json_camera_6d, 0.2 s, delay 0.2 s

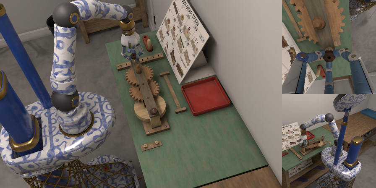R -36 -189 1638, 14 64 76, -85 -31 42, 24, tips 0 -20 145, 17 10 145, -17 10 145. Base. Camera 2092, -13 -65 -75
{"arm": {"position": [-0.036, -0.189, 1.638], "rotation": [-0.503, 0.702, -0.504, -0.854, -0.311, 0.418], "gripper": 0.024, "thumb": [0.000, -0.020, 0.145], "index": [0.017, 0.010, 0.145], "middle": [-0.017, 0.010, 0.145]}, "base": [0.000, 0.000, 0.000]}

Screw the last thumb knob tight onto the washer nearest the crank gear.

{"arm": {"position": [-0.034, -0.178, 1.651], "rotation": [-0.502, 0.703, -0.504, -0.854, -0.310, 0.418], "gripper": 0.009, "thumb": [0.000, 0.002, 0.133], "index": [-0.012, -0.007, 0.124], "middle": [0.012, -0.006, 0.125]}, "base": [0.000, 0.000, 0.000]}
